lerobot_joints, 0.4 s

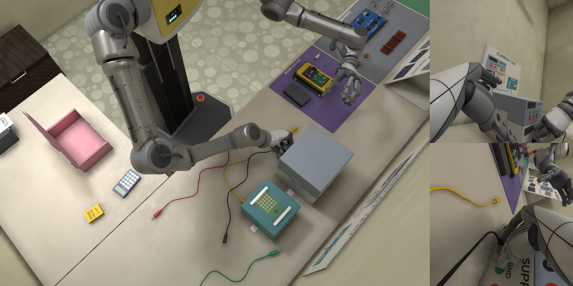R joints 45 41 -90 91 -9 -24 28, 615 -76 31, 58 -9 -81, 15 99 0, 0, tips 18 41 122, 19 64 122, 7 49 68, -11 46 60. L joints 27 19 5 60 117 -77 -50, 651 156 167, -10 -95 -30, -68 29 -67, 104, tips 9 10 133, 25 -112 135, 6 -113 135, -11 -113 131. Torso joints 865. Camera 758 -590 1234, -30 30 -91, 81 59 -7
{"right_j1.pos": 44.9, "right_j2.pos": 40.9, "right_j3.pos": -89.9, "right_j4.pos": 91.2, "right_j5.pos": -9.2, "right_j6.pos": -23.7, "right_j7.pos": 28.4, "right_grip.pos": 0, "right_thumb_x.pos": 18.1, "right_thumb_y.pos": 40.9, "right_thumb_z.pos": 122.1, "right_index_x.pos": 18.8, "right_index_y.pos": 63.6, "right_index_z.pos": 122.0, "right_middle_x.pos": 7.2, "right_middle_y.pos": 48.6, "right_middle_z.pos": 67.6, "right_ring_x.pos": -11.0, "right_ring_y.pos": 46.4, "right_ring_z.pos": 60.0, "left_j1.pos": 26.8, "left_j2.pos": 19.4, "left_j3.pos": 4.8, "left_j4.pos": 60.3, "left_j5.pos": 116.8, "left_j6.pos": -76.6, "left_j7.pos": -50.4, "left_grip.pos": 100, "left_thumb_x.pos": 8.8, "left_thumb_y.pos": 9.9, "left_thumb_z.pos": 133.1, "left_index_x.pos": 24.9, "left_index_y.pos": -112.4, "left_index_z.pos": 134.9, "left_middle_x.pos": 6.5, "left_middle_y.pos": -112.6, "left_middle_z.pos": 135.3, "left_ring_x.pos": -11.4, "left_ring_y.pos": -113.2, "left_ring_z.pos": 131.3, "t1.pos": 864.9}

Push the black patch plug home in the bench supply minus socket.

{"right_j1.pos": 44.7, "right_j2.pos": 41.0, "right_j3.pos": -89.9, "right_j4.pos": 91.8, "right_j5.pos": -9.5, "right_j6.pos": -24.3, "right_j7.pos": 28.3, "right_grip.pos": 0, "right_thumb_x.pos": 18.6, "right_thumb_y.pos": 44.9, "right_thumb_z.pos": 120.8, "right_index_x.pos": 19.8, "right_index_y.pos": 59.5, "right_index_z.pos": 120.8, "right_middle_x.pos": 7.2, "right_middle_y.pos": 48.1, "right_middle_z.pos": 67.4, "right_ring_x.pos": -11.0, "right_ring_y.pos": 46.4, "right_ring_z.pos": 59.9, "left_j1.pos": 26.6, "left_j2.pos": 19.4, "left_j3.pos": 4.8, "left_j4.pos": 60.7, "left_j5.pos": 116.9, "left_j6.pos": -76.6, "left_j7.pos": -50.3, "left_grip.pos": 100, "left_thumb_x.pos": 8.8, "left_thumb_y.pos": 9.9, "left_thumb_z.pos": 133.1, "left_index_x.pos": 24.9, "left_index_y.pos": -112.5, "left_index_z.pos": 134.8, "left_middle_x.pos": 6.5, "left_middle_y.pos": -112.5, "left_middle_z.pos": 135.3, "left_ring_x.pos": -11.4, "left_ring_y.pos": -113.2, "left_ring_z.pos": 131.3, "t1.pos": 864.9}
